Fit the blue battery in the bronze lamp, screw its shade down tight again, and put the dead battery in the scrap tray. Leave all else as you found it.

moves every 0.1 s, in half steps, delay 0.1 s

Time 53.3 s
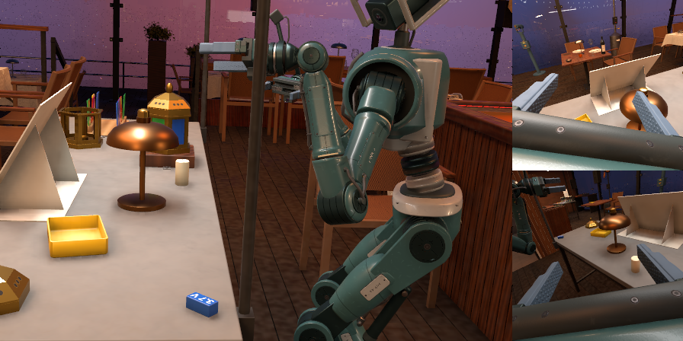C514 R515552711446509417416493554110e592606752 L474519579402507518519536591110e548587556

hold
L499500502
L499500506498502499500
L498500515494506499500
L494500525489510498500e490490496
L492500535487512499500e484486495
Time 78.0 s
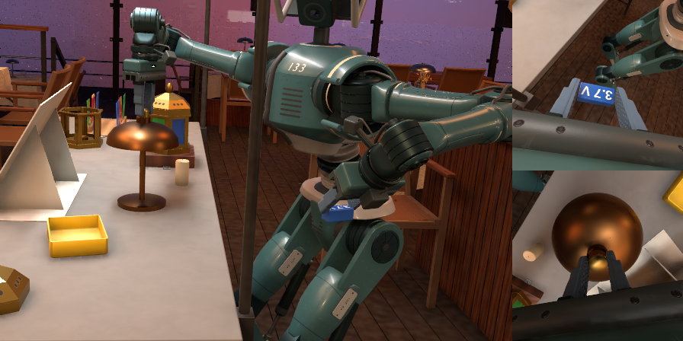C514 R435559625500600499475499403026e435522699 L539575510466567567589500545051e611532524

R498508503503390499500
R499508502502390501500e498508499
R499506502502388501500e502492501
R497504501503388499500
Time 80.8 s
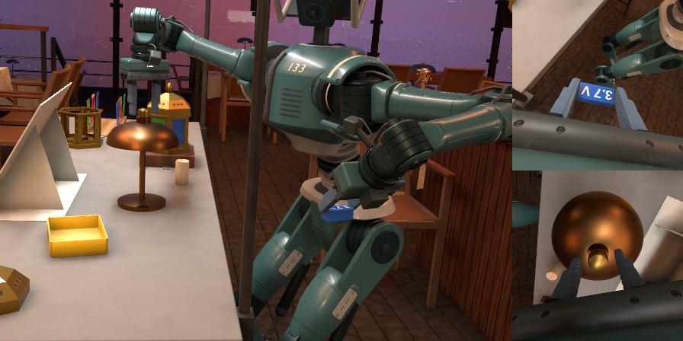C514 R435559625500600500411500455048e437515700 L539575510466567567589500545051e611532524

R500500500499608502500
R500500500499608502500e507480504
R500500500498608499500
R500500500498610499500
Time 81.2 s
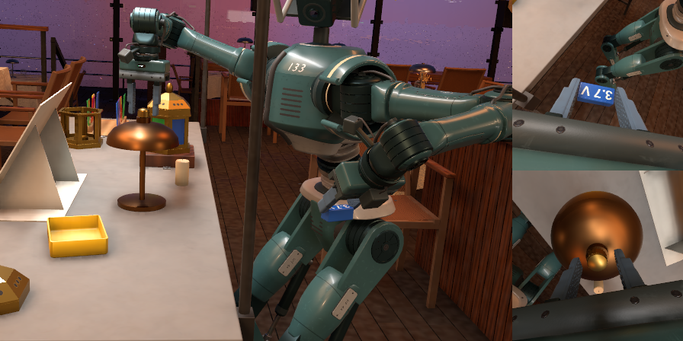C514 R435559625500600500406500534048e438511700 L539575510466567567589500545051e611532524

R500500500500610500500
R500498500499608502500e509478501
R500500500499608502500
R500500500500608500500
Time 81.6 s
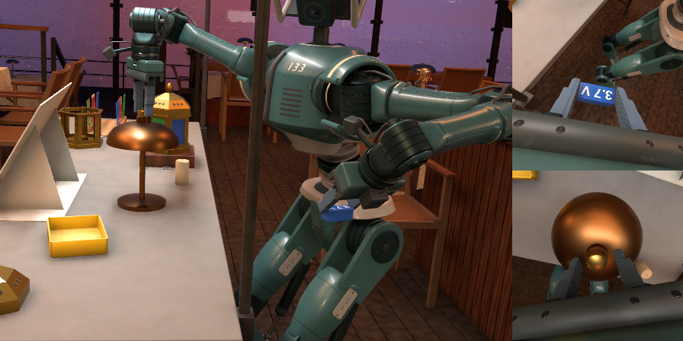C514 R435559625500600500460500592048e440507701 L539575510466567567589500545051e611532524

R500500500500608500500
R500500500500608500500e511478502
R500500500500608500500
R500498500499610502500
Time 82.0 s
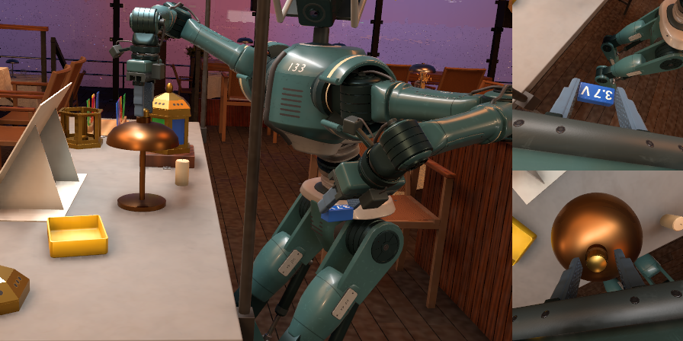C514 R435559625500600500540500592048e442503700 L539575510466567567589500545051e611532524

R500500500499610502500
R500500500498608499500e512478500
R499500502498600499500
R500500500500562500500
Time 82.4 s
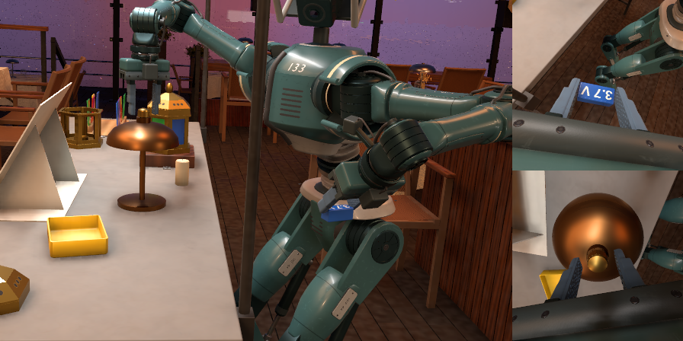C514 R435559625500600500593500536048e444499700 L538575510466567567589500545051e611532524

R500500500500522500500
R500500500500504500500
R500500500500500500460
R500500500500498500460
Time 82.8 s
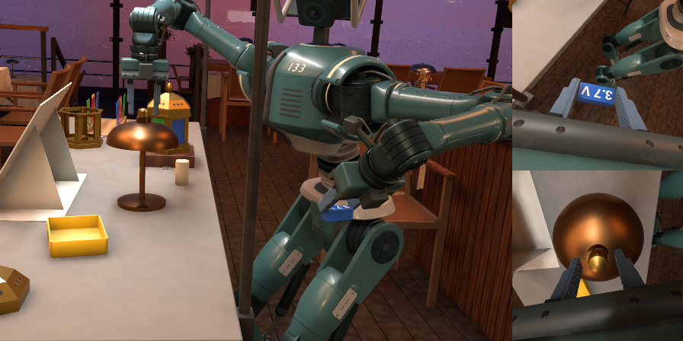C514 R435559625500600500597500526047e444498700 L538575510466567567589500545051e611532524

R500500500500500500460
R500500500500500500462
hold
hold
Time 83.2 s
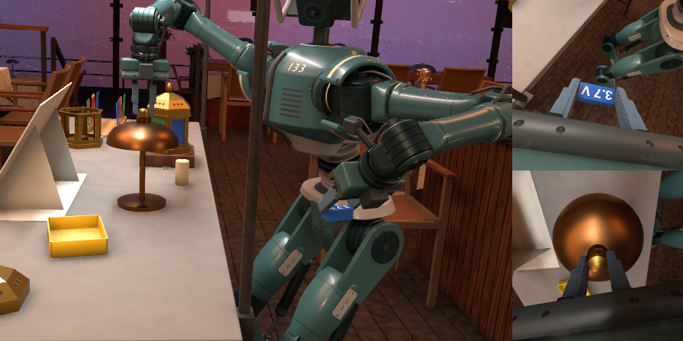C514 R435559625500600500597500526026e444498700 L538575510466567567589500545051e611532524

R500500500500492500500
R500502500500454500500
R500502500500414500500
R500504500500396500500
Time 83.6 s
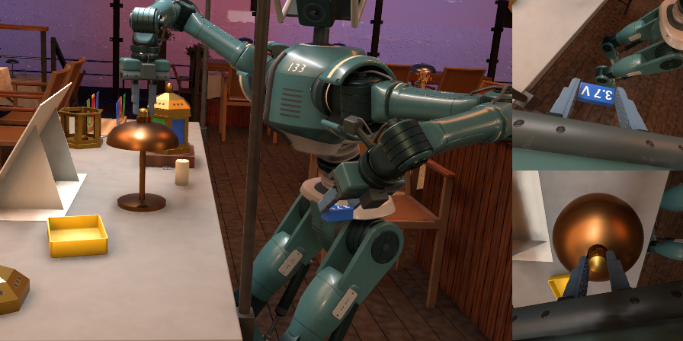C514 R435559625500600500583500556026e443501700 L538575510466567567589500545051e611532524

R500506500502392501500
R502506501502390501500e491518499
R502506501501390498500
R502508501501390498500
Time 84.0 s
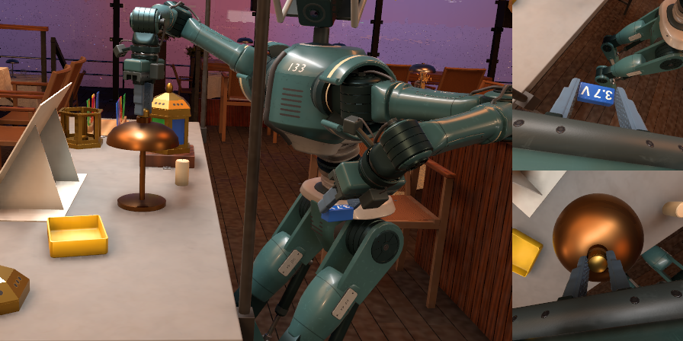C514 R435559625500600499516501599026e441505701 L538575510466567567589500545051e611532524

R503508502503390499500
R503508502503390499500e494516499
R502508504503390499500e494514499
R502508504503390499500e493518500
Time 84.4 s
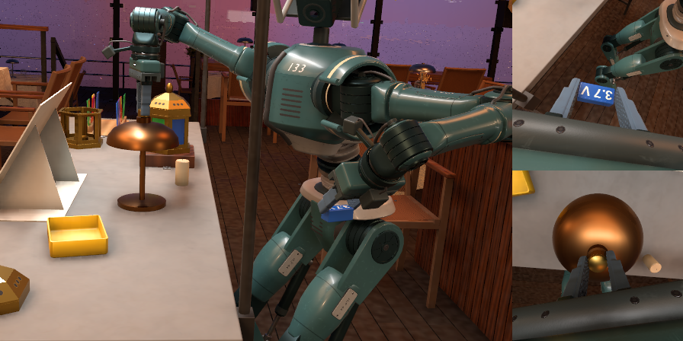C514 R435559625499600499439500579026e440508701 L539575510466567567589500545051e611532524

R502508504503390499500e492520497
R501508503503392499500e492520497
R501508503504392498500e492518497
R501506506503390499500e494518499
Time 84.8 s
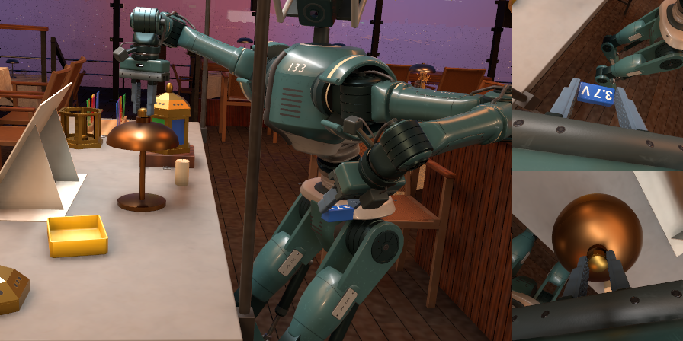C514 R435559625500600499401500510026e438512700 L539575510466567567589500545051e611532524

R500506504503390499500
R500508504503390499500
R501508503503390499500
R500508504503390499500e497512498
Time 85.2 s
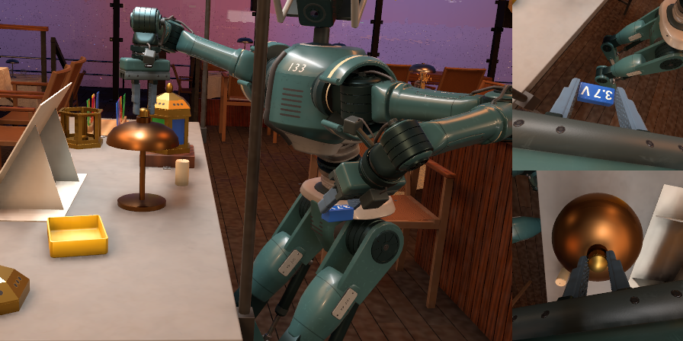C514 R435559625500600499425499434026e437516700 L539575510466567567589500545051e611532524

R498506503503392499500
R498508503503392499500
R498508503503390499500
R498506503503390499500
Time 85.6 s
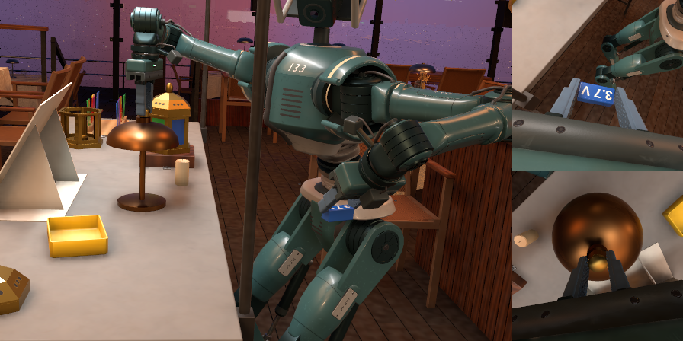C514 R435559625500600499497499400026e436519699 L539575510466567567589500545051e611533524

R499506502503390499500e497510498
R499506502503390499500
R497504501502392501500
R497502501502390501500
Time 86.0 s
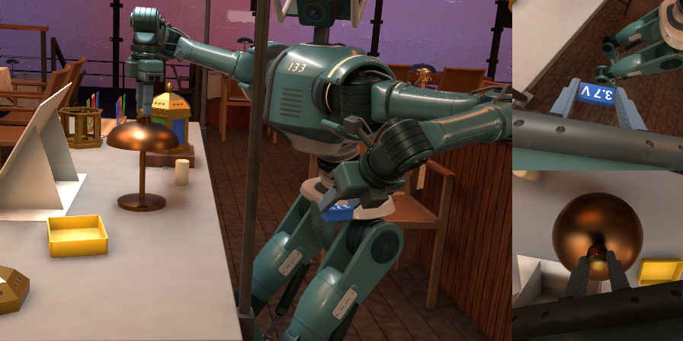C514 R435559625500600499570499429026e435521699 L539575510466567567589500545051e611532524

R498502499502398501500
R500502500502436501500
hold
R500502500
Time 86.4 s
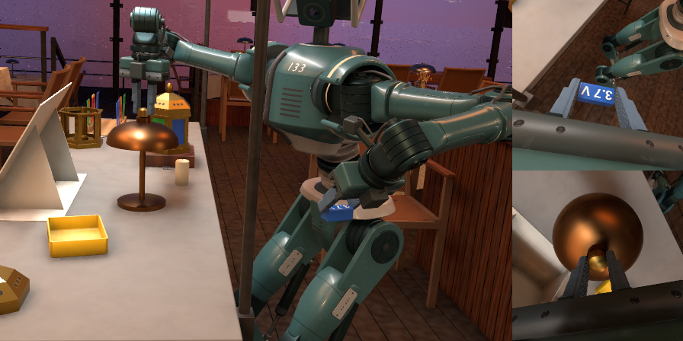C514 R435559625500600499596500471026e435523698 L538575510466567567589500545051e611532524

hold
R500502500502500501510
R500502500502500501509
hold
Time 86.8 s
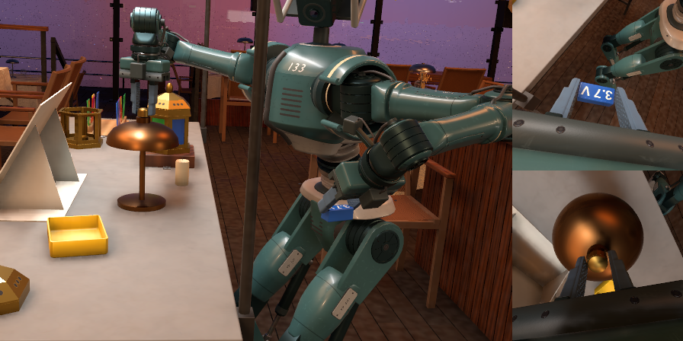C514 R435559625500600500596500471036e435523698 L538575510466567567589500545051e611532524

R500500500500500500500
R500500500500508500513
R500498500500546500500e503486502
R500498500500586500500
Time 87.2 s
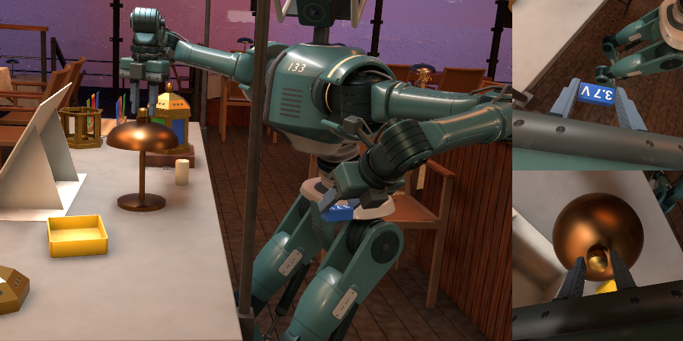C514 R435559625500600500590500457035e435522698 L538575510466567567589500545051e611532524

R500498500499604502500
R500500500499608502500
R500500500498608499500e504486505
R500500500498610499500
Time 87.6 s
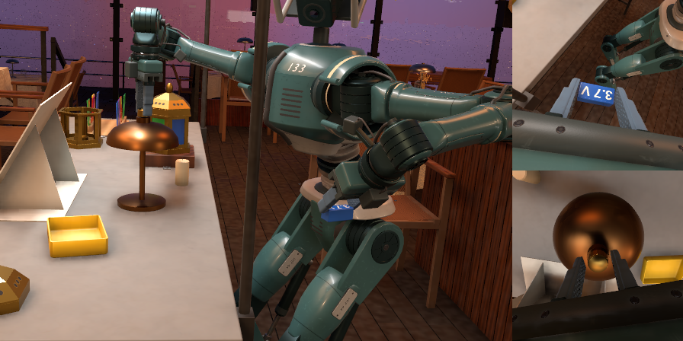C514 R435559625500600500542501409042e435521699 L538575510466567567589500545051e611532524

R499500502499608502500
R500500500499608502500
R500500500500608500500e505482503
R500500500500610500500
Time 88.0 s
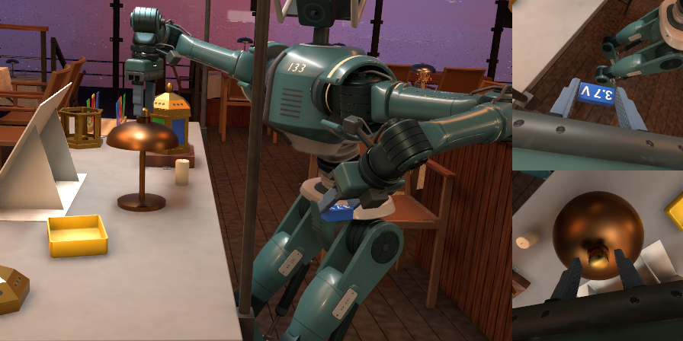C514 R435559625500600500454500411048e437517699 L538575510466567567589500545051e611532524

R500498500499610502500
R500500500497608501500
R500500500498608499500e507484504
R500500500500608500500
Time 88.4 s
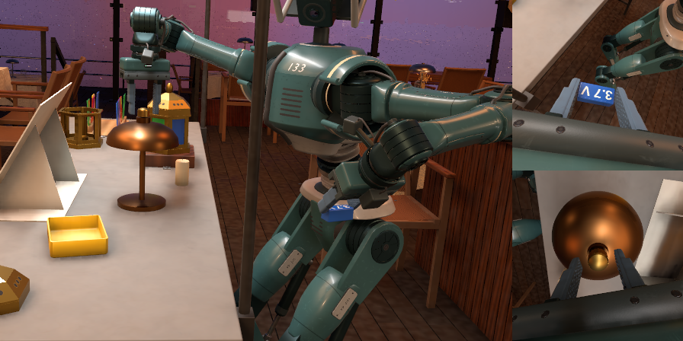C514 R435559626501600500404500474048e438514700 L538575510466567567589500545051e611533524

R500498500499608502500
R500500500499608502500
R500500500500608500500e506480501
R500500500500608500500
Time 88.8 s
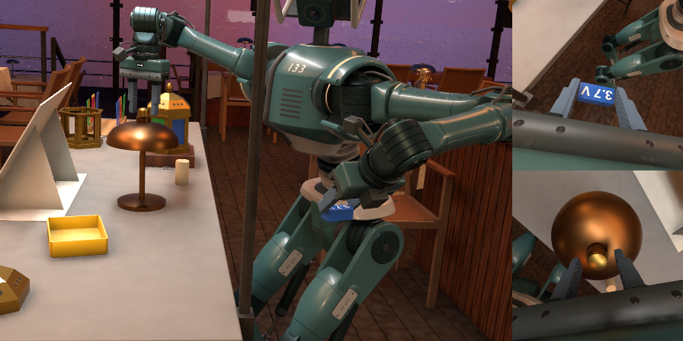C514 R435559625500600500410500543048e439511700 L538575510466567567589500545051e611533524

R500500500499608502500
R500500500497608501500
R500500500498608499500e509480501
R500500500500610500500
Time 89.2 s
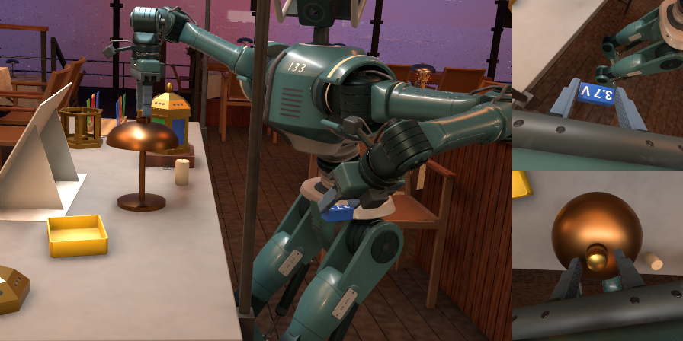C514 R435559625500600500479500598048e440506701 L538575510466567567589500545051e611532524

R500498500500610500500
R500498500500608500500
R497500501500608500500e511476497
R500500500499608502500
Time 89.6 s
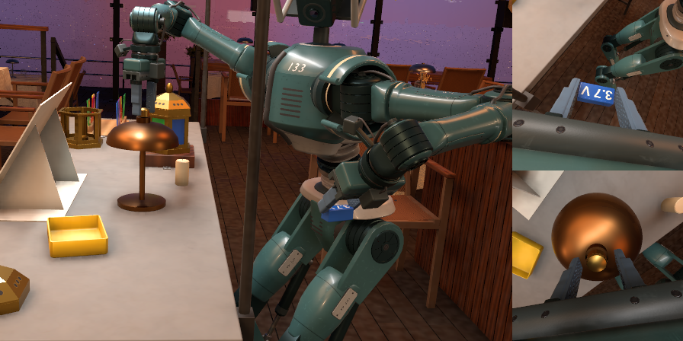C514 R435559625500600500558500582048e442502700 L538575510466567567589500545051e611532524

R500500500499608502500
R500500500500602500500
R500500500500564500500
R500500500500522500500
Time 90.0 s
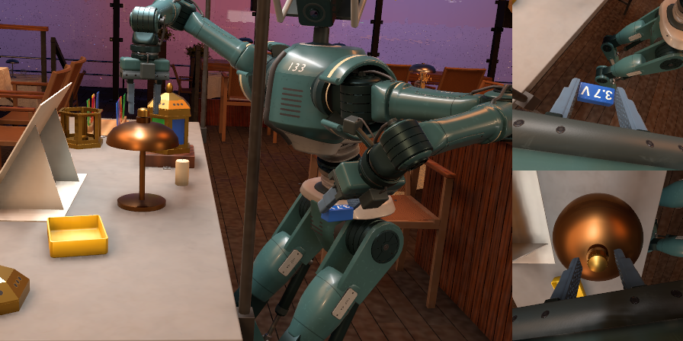C514 R435559625500600500596500527048e444498700 L538575510466567567589500545051e611532524

hold
R500500500500500500460
R500500500500500500460
R500500500500500500460
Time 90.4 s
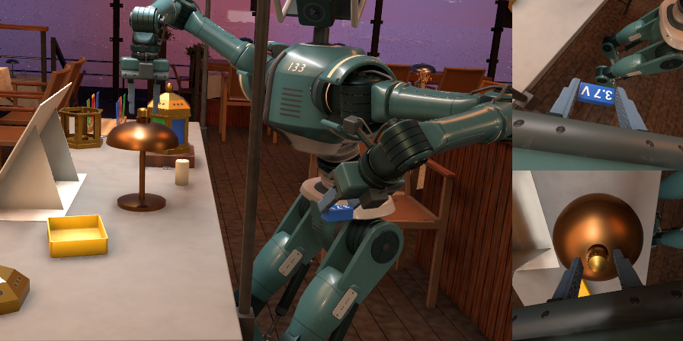C514 R435559625500600500597500526036e444498700 L538575510466567567589500545051e611532524

R500500500500500500464
hold
hold
R500500500500492500500
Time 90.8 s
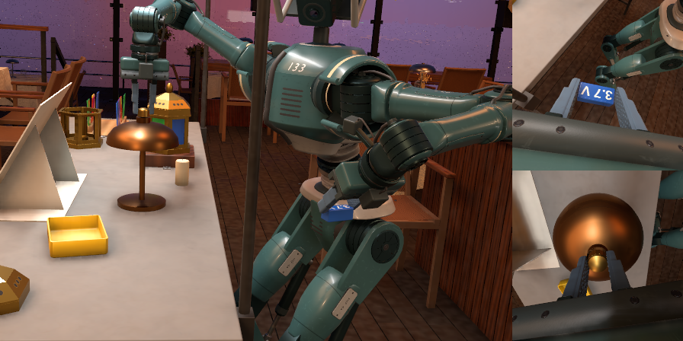C514 R435559625500600500597500526027e444498700 L538575510466567567589500545051e611532524

R500502500500454500500
R500504500500414500500
R500504500500394500500e492518502
R502506501501390498500
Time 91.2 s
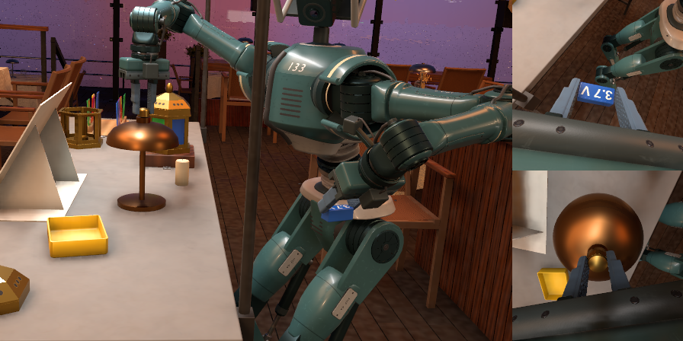C514 R435559625500600500570500571027e443501700 L538575510466567567589500545051e611532524

R502508501501390498500
R502508501501390498500
R502508501503390499500
R503508502503392499500e493518500
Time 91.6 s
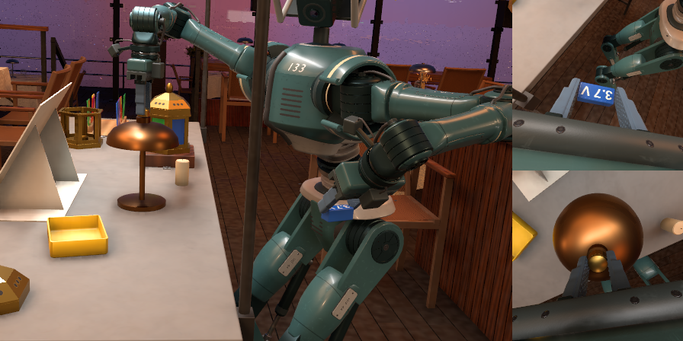C514 R435559625500600499495501600027e441506700 L539575510466567567589500545051e611532524

R503508502503392499500e493516500
R502508504503390499500e493518500
R501508503503390499500e493518500
R501508503503390499500
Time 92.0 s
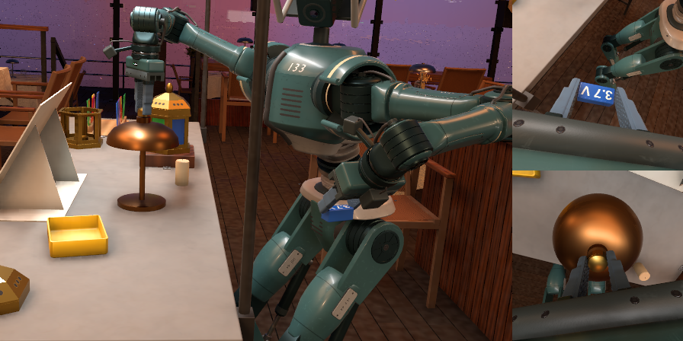C514 R435559625499600499424500565027e439509700 L539575510466567567589500545051e611533524

R502508504503392499500
R502508504503392499500
R501508503503390499500
R501508503503390499500e495514497
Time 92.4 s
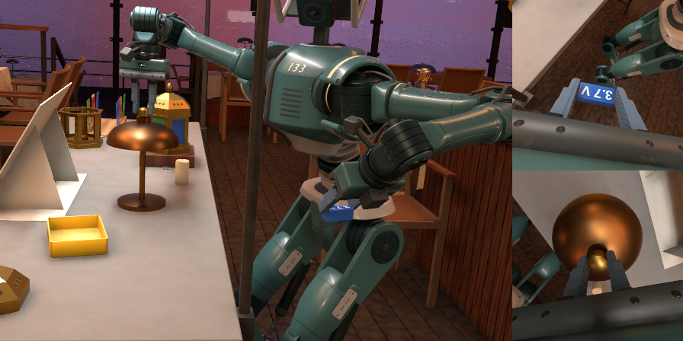C514 R435559625500600499401500490027e438513700 L539575510466567567589500545051e611532524

R500508504503390499500e497510498
R500508504503390499500
R500508504503390499500
R500508504503392499500
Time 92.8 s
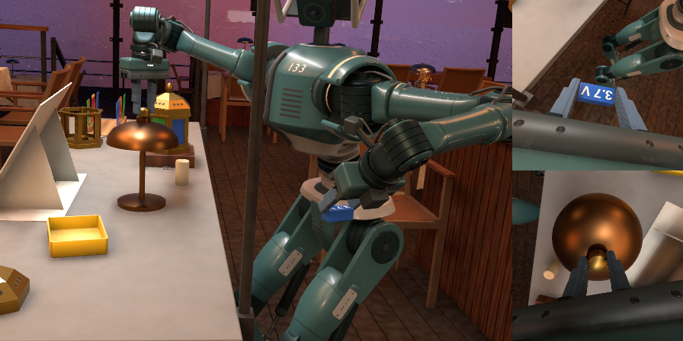C514 R435559625500600499440499420027e437516700 L539575510466567567589500545051e611533524

R500508504502392501500
R498508503502390501500e497512498
R499508502503390499500e496512495
R499508502503390499500e496512495
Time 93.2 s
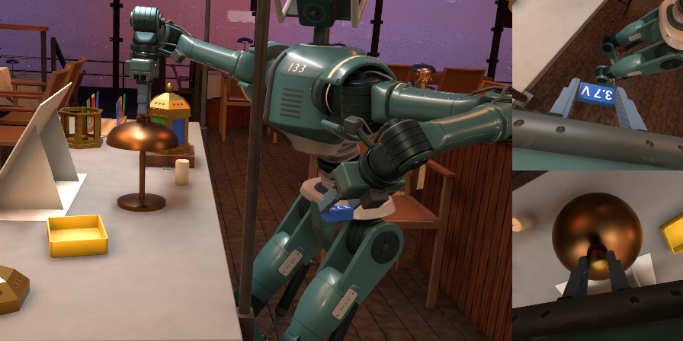C514 R435559625500600499517499401027e436519699 L539575510466567567589500545051e611532524

R499506502503390499500
R499504502502392501500
R499504502502390501500
R500502500502398501500
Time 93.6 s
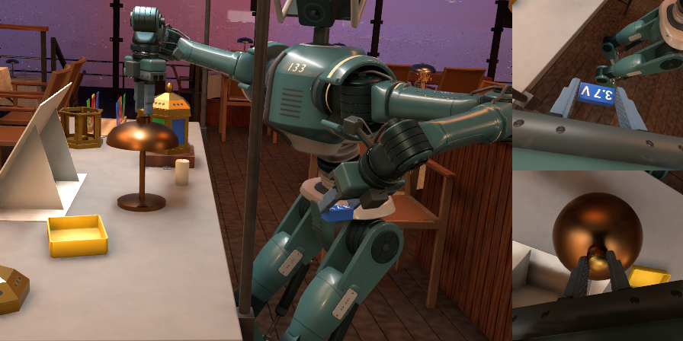C514 R435559625500600499584499445027e435522699 L539575510466567567589500545051e611532524

R500502500502436501500
R500502500502476501500
hold
hold
